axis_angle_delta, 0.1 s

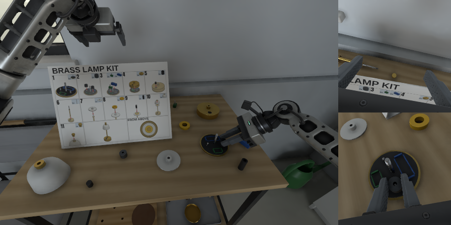R 513 -141 833, 1 71 -71, 100 -1 0, 23. L 608 299 1139, 74 19 -64, 25 -97 0, 110. Base. Head 8 38. Camera 126 12 1242, 78 11 -61, 14 -99 0

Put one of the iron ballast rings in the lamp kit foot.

right position: 0.0 0.0 -0.2; gripper: 1.5
base: 0.0 0.0 0.0
head: -0.1 -0.1
